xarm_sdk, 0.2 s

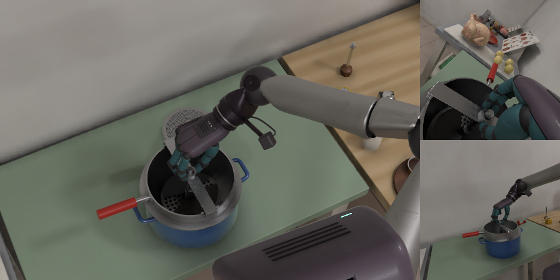R 469 237 150, -8 21 -97, -33 92 22, 18, tips 14 29 124, 23 62 125, 6 62 125, -10 43 56, -22 42 51. Camera -263 298 1364, 55 -8 -83, -12 -99 1
arm.set_servo_cartesian([469.4, 236.8, 149.9, 167.1, -0.2, -160.3])
arm.set_gripper_position(161)
arm.move_thumb(13.5, 28.9, 123.8)
arm.move_index(23.3, 62.4, 125.1)
arm.move_middle(5.7, 61.7, 125.3)
arm.move_ring(-9.9, 42.8, 56.0)
arm.move_little(-21.9, 42.0, 50.7)

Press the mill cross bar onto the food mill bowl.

arm.set_servo_cartesian([470.1, 234.8, 148.5, 168.9, -0.5, -160.3])
arm.set_gripper_position(30)
arm.move_thumb(15.7, 45.1, 118.9)
arm.move_index(21.8, 52.3, 121.8)
arm.move_middle(5.7, 56.7, 123.9)
arm.move_ring(-10.0, 43.1, 55.9)
arm.move_little(-21.3, 41.5, 51.0)
